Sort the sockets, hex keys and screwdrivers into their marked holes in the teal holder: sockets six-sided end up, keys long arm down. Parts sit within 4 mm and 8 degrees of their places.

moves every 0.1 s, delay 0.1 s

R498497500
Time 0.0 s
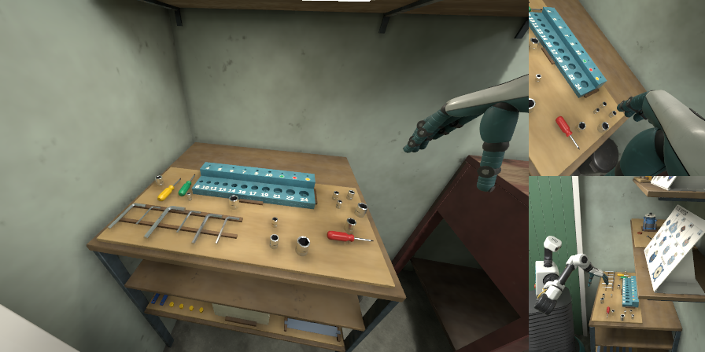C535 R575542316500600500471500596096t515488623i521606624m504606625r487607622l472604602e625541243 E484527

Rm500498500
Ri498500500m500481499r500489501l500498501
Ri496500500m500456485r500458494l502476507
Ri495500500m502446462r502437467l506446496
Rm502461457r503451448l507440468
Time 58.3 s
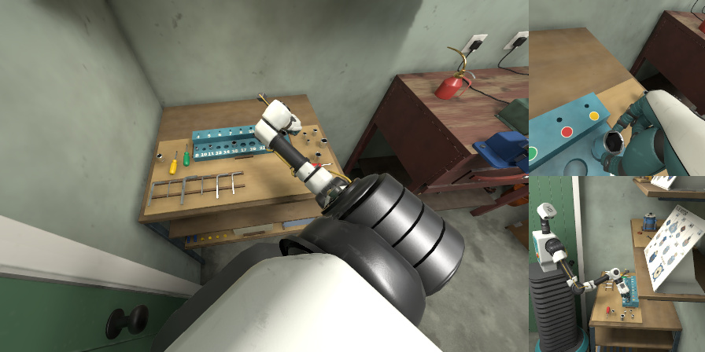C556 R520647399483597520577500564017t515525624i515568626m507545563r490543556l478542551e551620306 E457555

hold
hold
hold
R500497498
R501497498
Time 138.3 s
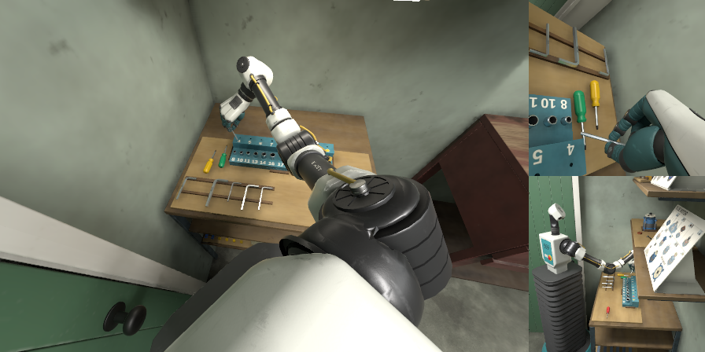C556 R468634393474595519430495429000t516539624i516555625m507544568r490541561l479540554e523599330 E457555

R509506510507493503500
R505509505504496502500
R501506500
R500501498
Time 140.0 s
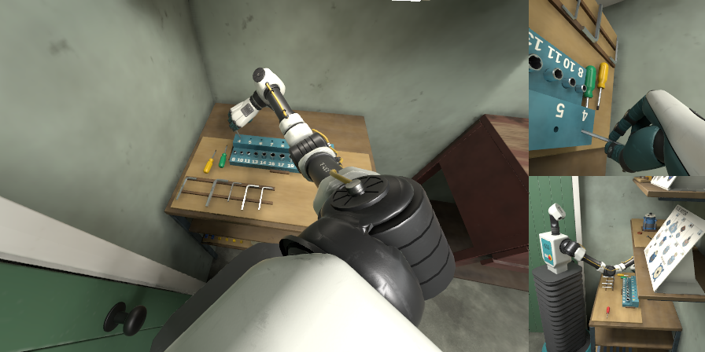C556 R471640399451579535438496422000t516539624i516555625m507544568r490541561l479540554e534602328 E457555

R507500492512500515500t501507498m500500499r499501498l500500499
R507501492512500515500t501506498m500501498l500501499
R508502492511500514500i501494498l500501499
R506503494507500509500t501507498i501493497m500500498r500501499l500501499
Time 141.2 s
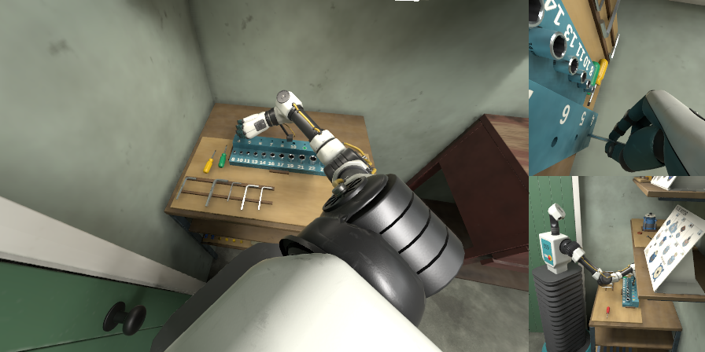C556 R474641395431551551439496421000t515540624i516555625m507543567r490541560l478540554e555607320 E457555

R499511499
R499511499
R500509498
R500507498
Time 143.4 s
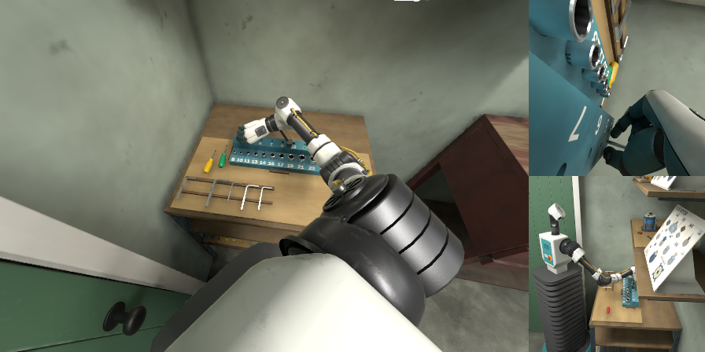C556 R476648395431552551439496421005t516532624i516561625m507544567r490541560l478540554e554608319 E457555

R508488483493504497500t499500500r500499503l501499503
R503490480489506495500m500500502r500499504l501498503
R498493479487508493500m500500502r500499503l501499503
R495494479485509493500m500500502r500500502l500500502
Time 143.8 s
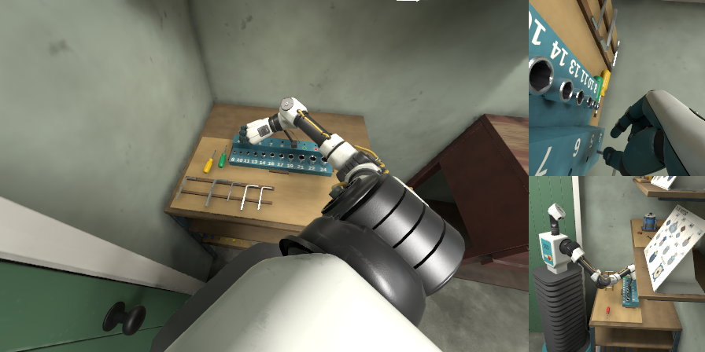C556 R479644389436559550434492425005t515532624i516561625m507543569r490541563l479539557e564606317 E457555

R495495480485509492500m500500502r500500502
R495496481485509492500m499500502l500500501
R494497481484509492500m499500502
R494497481484509492500m500500502
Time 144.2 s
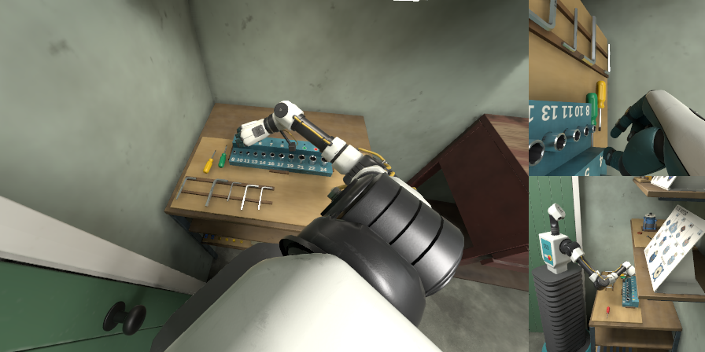C556 R478643380450576543424485437005t515532624i516561625m507543572r490540566l479539559e567606314 E457555

R493497482485509493500m500500502
R493498482485510493500
R493499482484510492500
R493499482484509492500
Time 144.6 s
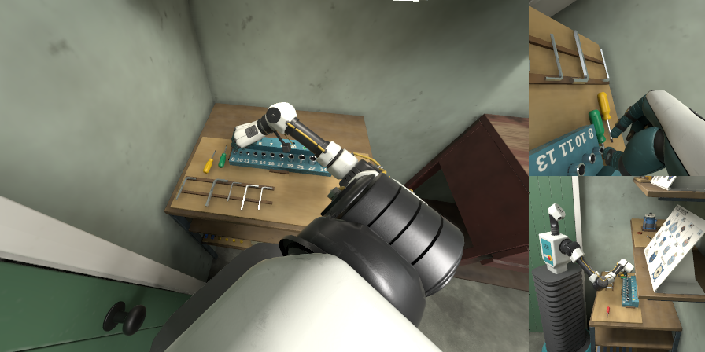C556 R476643372465589530414482452005t515532624i516561625m506543574r490540566l479539560e565609312 E457555

R492499483485509492500
R493499484485509492500
R493500483484509492500
R493500483485509492500
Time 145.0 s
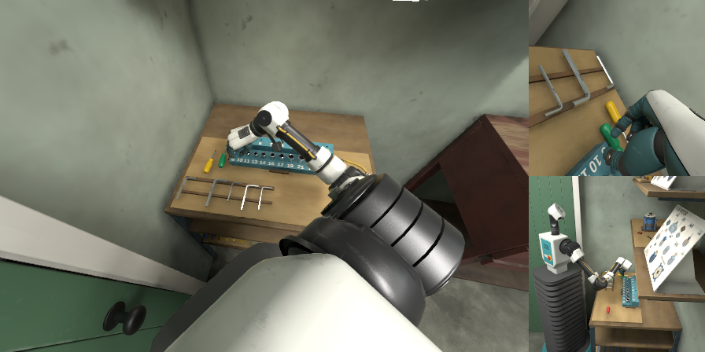C556 R474644365479597512407484468005t515532624i516561625m506543574r490540566l479539560e558614311 E457555

R493501483485509492500
R493501484485509492500
R493502484484509492500
R493502484484510492500
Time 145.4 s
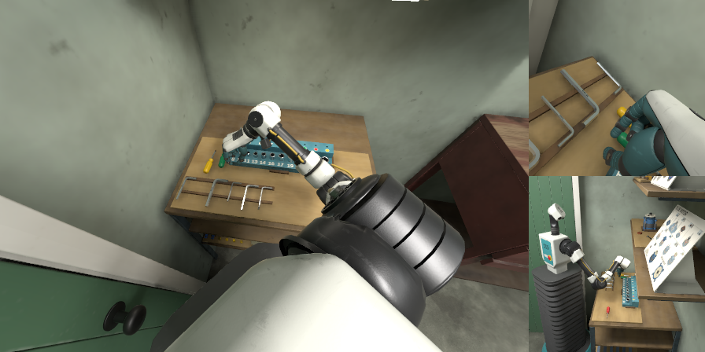C556 R472645357491599492402490484005t515532624i516561625m506543574r490540566l479539560e550618310 E457555

R493502483485510492500
R493503483485509492500
R494504484485509492500
R494506484485509492500
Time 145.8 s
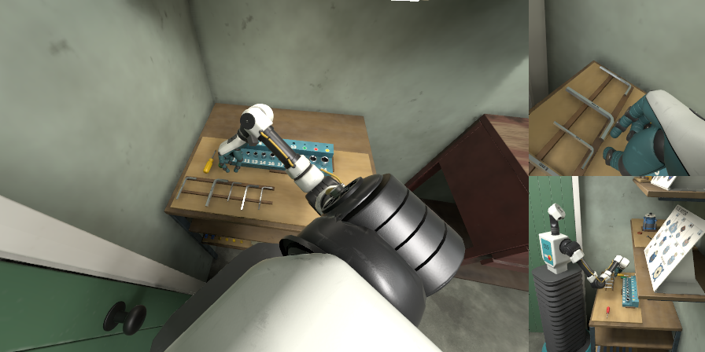C556 R470647350500595470400500500005t515532624i516561625m506543574r490540566l479539560e543621308 E457555

R494507484485509492500
R495508486486508493500
R496510487489507494500
R499512491493504496500
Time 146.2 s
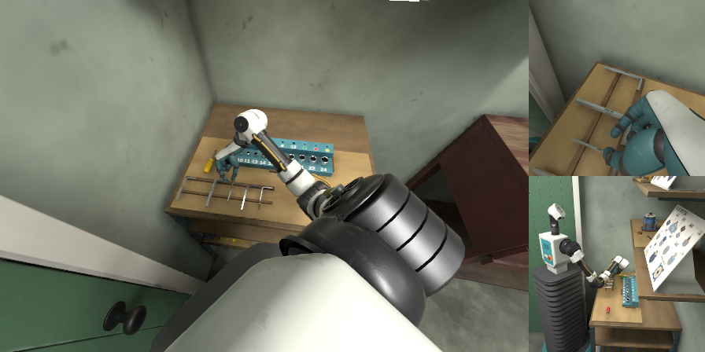C556 R468650343505586450401513511005t515532624i516561625m506543574r490540566l479539560e538624305 E457555

R501512495497502499500
R501507498499501500500
hold
hold
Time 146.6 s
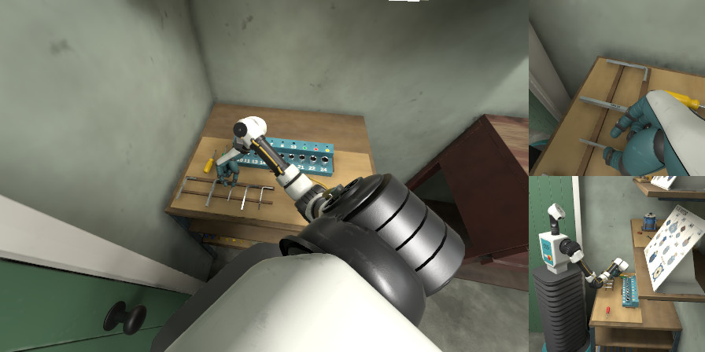C556 R468655340506582444403517515005t515532624i516561625m506543574r490540566l479539560e537625303 E457555

R499503499500499500500i500499500
R500508499500498500500t500504499i500495499m500500499r500500499l500500499
R500511499t500499500i500499500m500501500r500499500l501500500
R501510499t500500501i500501500r500500501
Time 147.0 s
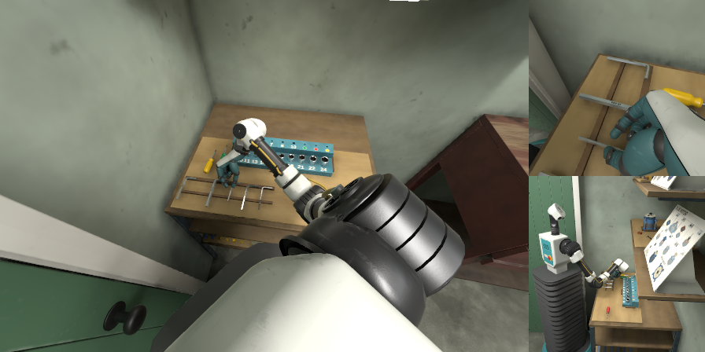C556 R468657340507582444402517513002t515534624i516558625m506543574r490540566l478539559e536625303 E457555

R502510499t500499501r500500501l500500501
R502508499
Rm500499500
hold
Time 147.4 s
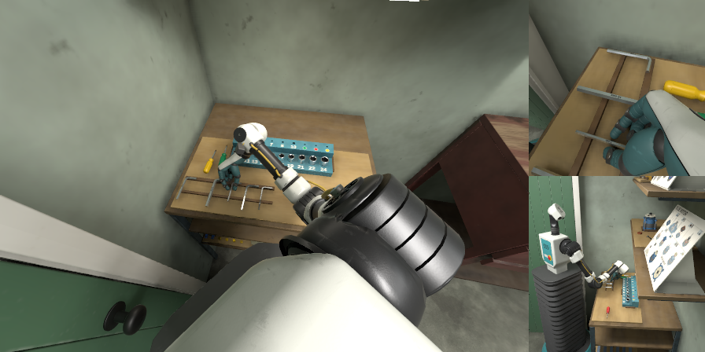C556 R469661340507582444402517513005t515533625i516560625m506544574r490540566l478539560e536626302 E457555

R500500498
Ri499502501
Rt500506500i500497501
hold
R500500499t500506500i500495500
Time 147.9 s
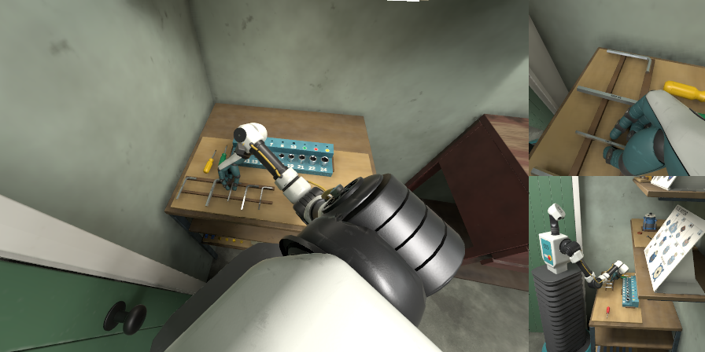C556 R468661340506582444402516513002t515534625i516559626m506543574r490540566l478539560e536626302 E457555

Rt500506500i501494500
Rt500502499i500496499
Rt501507497i501494497m500500498r500500498l501500498
R501499498t501510496i502491496m500500497r500500497
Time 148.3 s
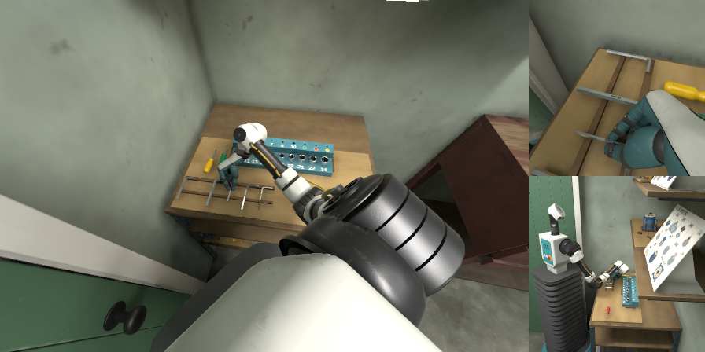C556 R468661341506582444402517513000t515538625i516555626m506543574r490540567l478539560e536626302 E457555

Rm500500497r500500497l501500497
Rt500508498i501492498m500500497r500500497
Rt500505499i500495499m500500497r500500497l501500497
R499498499t500504499m500500497r500500497
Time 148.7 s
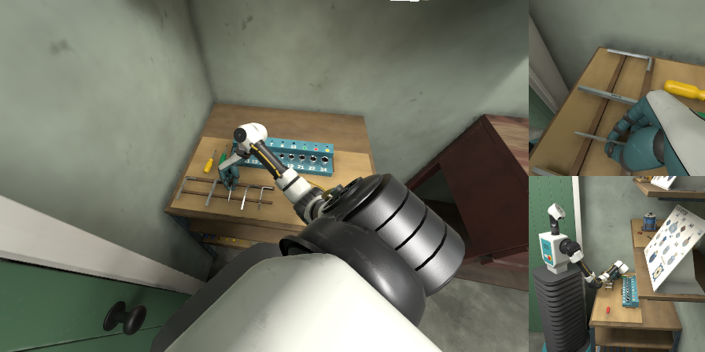C556 R469661340507582444402517513000t515539624i517555626m506543571r490540563l479539557e536626302 E457555

R499493499r500501498l500501499
R499487499
R500484499
R500485499
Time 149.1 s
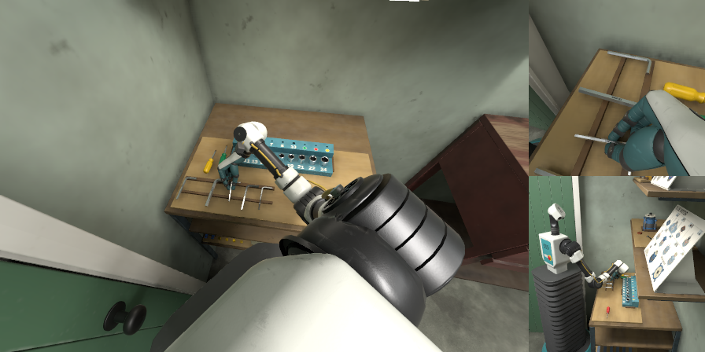C556 R469659340507582444402517513000t515539625i516555626m506543568r490541560l479540555e536626302 E457555

R500490499
hold
hold
hold
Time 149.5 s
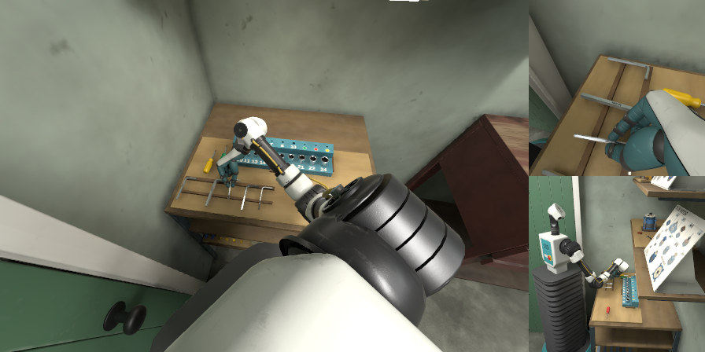C556 R469655340507582444402517513000t515538625i516555626m506543568r490541560l479540555e537625303 E457555

hold
R500491502502498501500
R501483506504496502500
R503480512507493504500
R505481517509490506500
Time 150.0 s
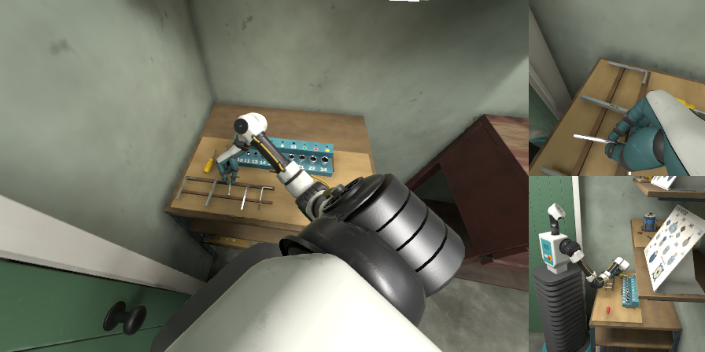C556 R469651342507585447402514510000t515538625i516555626m506543568r490541560l479540555e537624305 E457555

R506482520510488507500
R507483521511487507500
R506484521511487508500t502505498i500496498
R506486521511487508500
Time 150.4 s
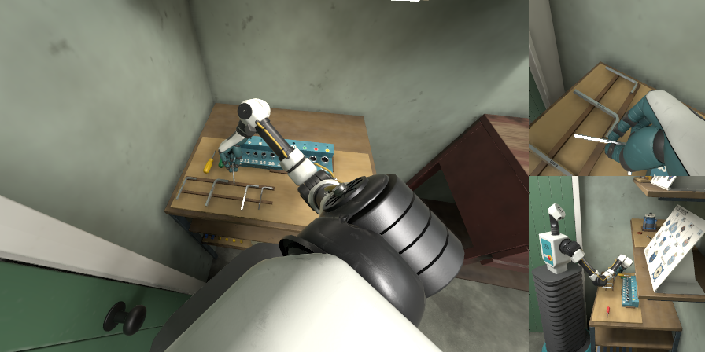C556 R472645352506592462400504493000t515538625i516555626m506543568r490541560l479540555e539619312 E457555

R507487521512487507500
R507487522512487507500
R507488522512487508500
R507489521511487508500
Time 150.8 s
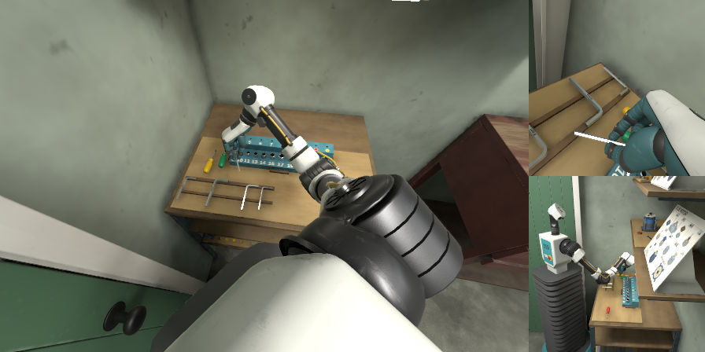C556 R474640362501598479404495474000t515538624i516555625m506543568r490541560l479540555e539614318 E457555

R507489521511487507500
R507489521512487507500
R507490522512487508500
R507491521512487508500
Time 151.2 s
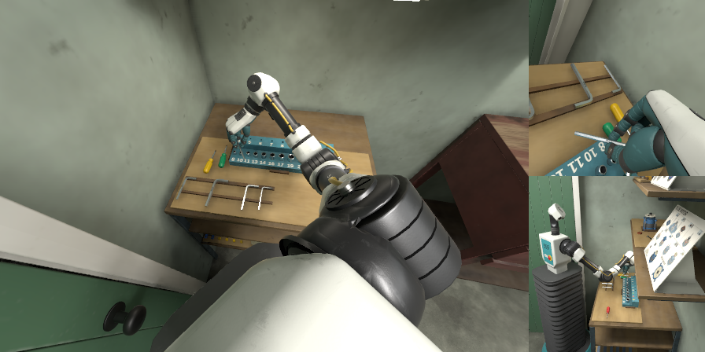C556 R477636373492600494411490455000t515538624i516555625m506543568r490541560l479540555e540609322 E457555

R507491521512487508500
R508491521512487507500
R508493521511487507500
R507494522512487508500
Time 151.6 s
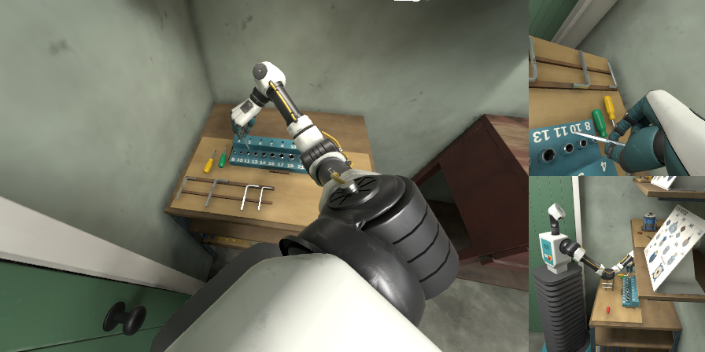C556 R479633383480598508423490437000t515538624i516555625m506543568r490541560l479540555e539604327 E457555

R507495522512487508500
R508496521512487507500
R507498519510489506500
R506501516509491505500
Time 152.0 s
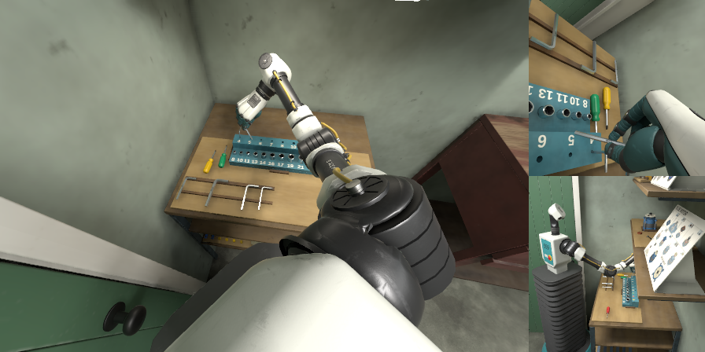C556 R482632393467592519437493422000t515538624i516555625m506543568r490541560l479540555e536599331 E457555

R504506509506493504500
R502509503503496502500
R500506500
hold
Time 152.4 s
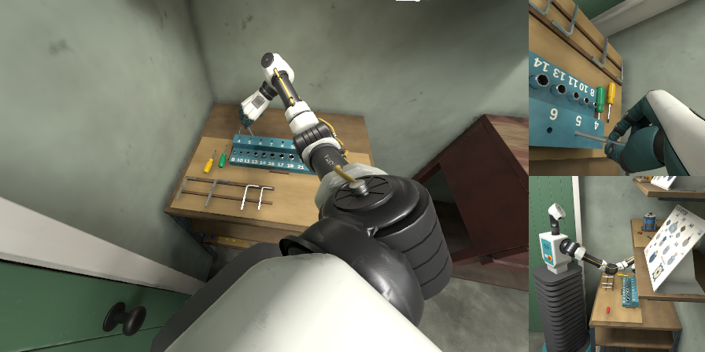C556 R483635397460589522444495417000t515538624i516555625m506543568r490541560l479540555e533596333 E457555

hold
hold
R497501497
R493503497500501501500
R492504498
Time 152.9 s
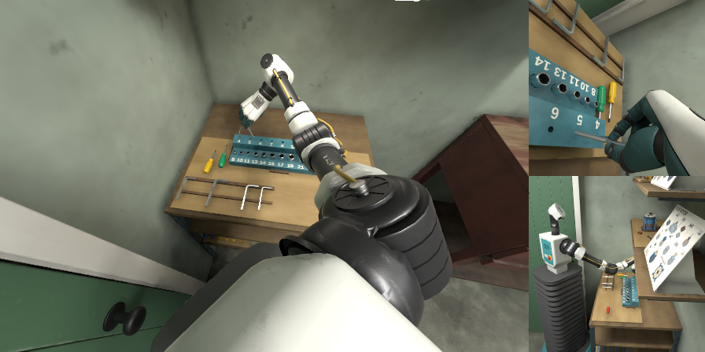C556 R482636397461589522444496417000t515538624i516555625m506543568r490541560l479540555e532596333 E457555

R494503500
R495501501
R496501501501500501500
R501499498505500506500
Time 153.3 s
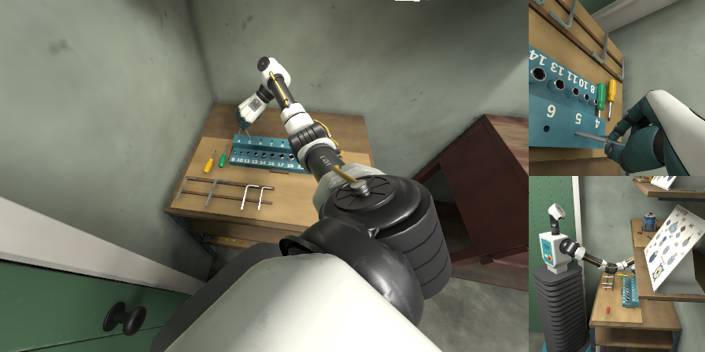C556 R480638398460589522444495418000t515538624i516555625m506543568r490541560l479540555e530596333 E457555

R507498495508500511500
R510497492510500514500
R510497492510500516500t501506499
R509498492510500516500t501507498i501495498m500501499r500501499l500501499
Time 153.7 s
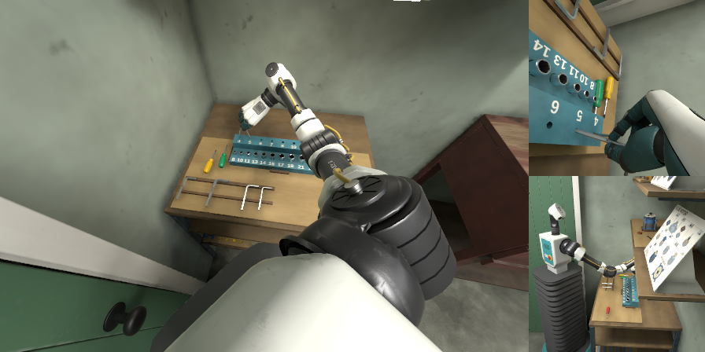C556 R481638397449580530444496417000t515538624i516555625m506543568r490541560l479540555e541600329 E457555

R509499492510500515500t501508497i501494498m500501498
R508500492510500515500t501507498l500501499
R508501492509499514500t501507498r499501499l500500499
R506503494506499509500t501506498
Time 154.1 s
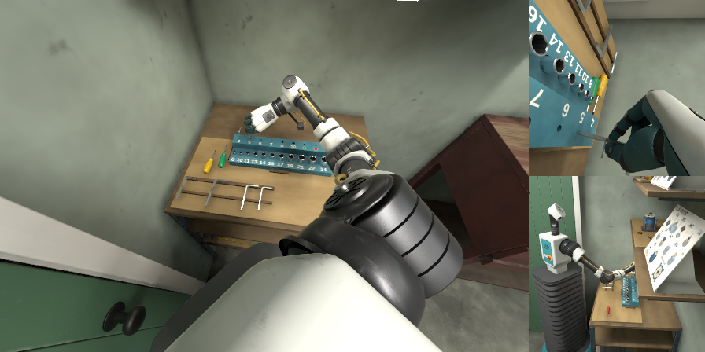C556 R484638395433562541445495417000t515539624i516555625m506544566r490542560l479541554e557601324 E457555

R503503497t501505499i501496499
R501502498m500500501r500499501l501500501
hold
hold
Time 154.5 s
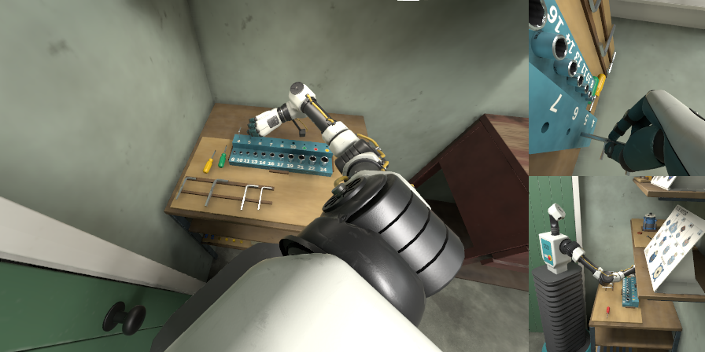C556 R486639394427554543446495416000t515539625i517555626m506544566r490542559l478541554e561601322 E457555

hold
R500503499
R499508499
R499511498
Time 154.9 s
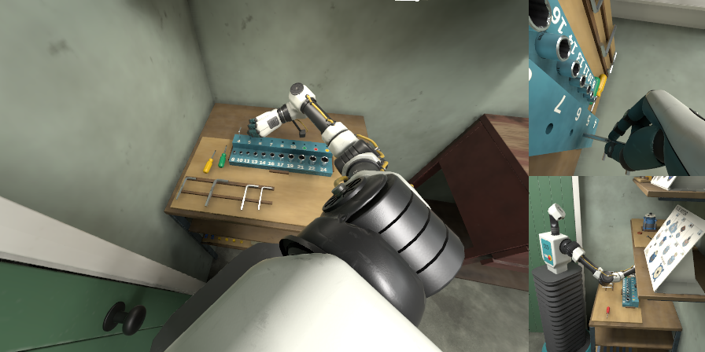C556 R486640394427554543446495416000t515539625i517555626m506544567r490541560l479541554e561601322 E457555

R499511498
R500510499
R500507499
R500503498
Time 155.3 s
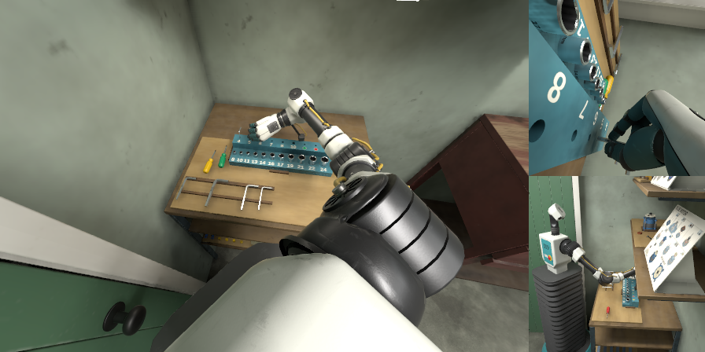C556 R486645394427554543446495416000t515539625i517555626m506544567r490541560l479541554e558603322 E457555

hold
hold
hold
Rt500502499i500498499
Rt499500500i500499500
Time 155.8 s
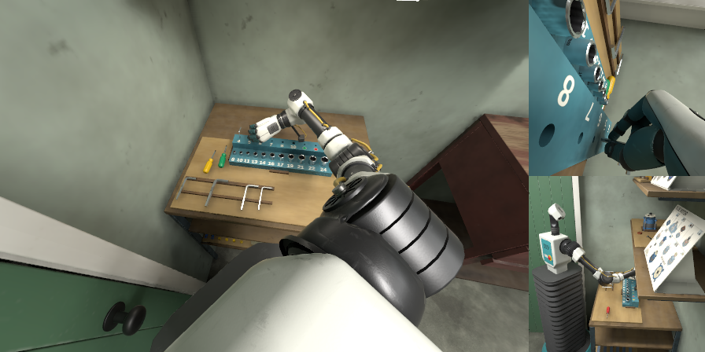C556 R486646394427554543446495416000t515539625i517555626m506544567r490541560l479541554e558603322 E457555

Rt500498500i500502500
Rt501496500i500504500
Rt500493500i499507500m500500502r500500502l500499501
Rt500495500i499505500
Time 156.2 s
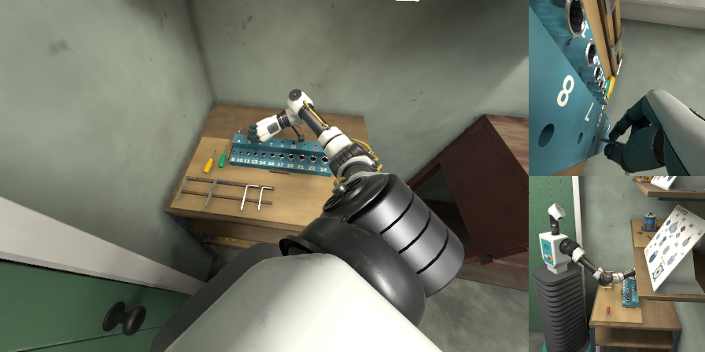C556 R486646394428554543446495416000t515537625i517557626m506545567r490541560l479541554e558603322 E457555

Ri499502500m500500502r500500503l500500503
Rm500500502
R503496497m500500502r500500502l500500502
R508492494m500500502r500500502
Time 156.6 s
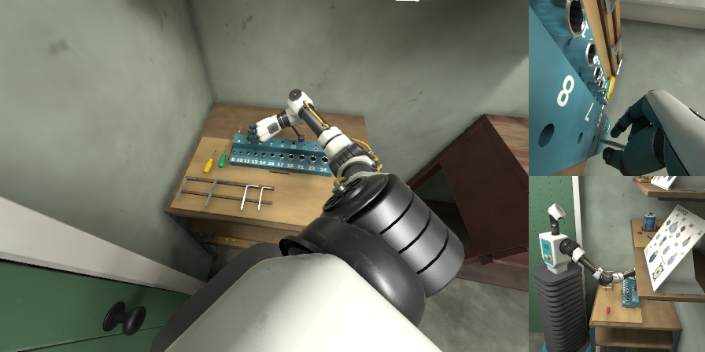C556 R486646394428554543446495416007t515532625i516562626m506544570r490541563l478540557e558603322 E457555

R512489489498502499500m500500502l500500501
R512488485496503498500t500501500m500500502
R510490481493505496500r500499501l501500501
R506492479489508493500m500500501
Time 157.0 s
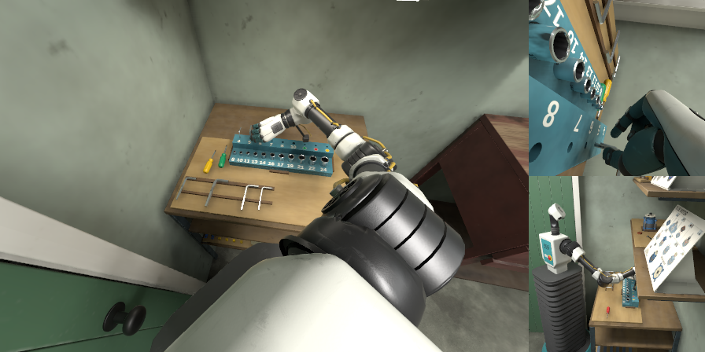C556 R490643390430556543444493417006t515532625i516562626m506544572r490541565l478540558e567600320 E457555

R502494477487510492500m500499501
R500496477486510492500l500499501
R500497477486510492500
R500497479486510492500
